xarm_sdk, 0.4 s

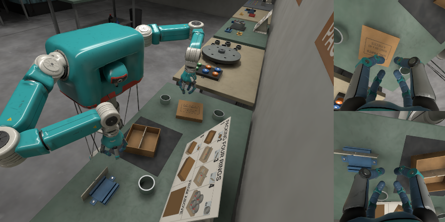R 351 -257 118, 1 3 -100, 48 88 3, 32, tips 0 -23 123, 23 0 123, 0 23 123, -23 0 123. L 380 258 182, 0 0 -100, 0 -100 0, 32, tips 0 22 123, 23 0 123, 0 -23 123, -23 0 123. Base. Camera 751 -544 766, -39 65 -65, 81 58 9
right.set_servo_cartesian([350.7, -257.3, 117.8, 178.6, -0.4, 151.3])
right.set_gripper_position(217)
right.move_thumb(0.0, -22.8, 123.4)
right.move_index(22.7, 0.0, 122.9)
right.move_middle(0.0, 22.8, 122.8)
right.move_ring(-23.0, 0.0, 122.7)
left.set_servo_cartesian([380.3, 257.6, 182.3, 179.9, 0.0, 0.0])
left.set_gripper_position(214)
left.move_thumb(0.0, 22.4, 123.1)
left.move_index(22.8, 0.0, 123.2)
left.move_middle(0.0, -22.8, 123.2)
left.move_ring(-22.8, 0.0, 123.2)
base.move(0.0, 0.0, 0.0)

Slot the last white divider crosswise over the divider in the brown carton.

right.set_servo_cartesian([345.4, -355.5, 117.2, 179.5, -0.2, 144.8])
right.set_gripper_position(216)
right.move_index(22.9, 0.0, 122.8)
right.move_middle(0.0, 22.9, 122.8)
right.move_ring(-23.1, 0.0, 122.6)
left.set_servo_cartesian([380.4, 257.7, 182.3, 180.0, 0.1, 0.0])
left.move_thumb(0.0, 22.5, 123.1)
left.move_index(22.3, 0.0, 123.4)
left.move_middle(0.0, -22.3, 123.4)
left.move_ring(-22.3, 0.0, 123.4)
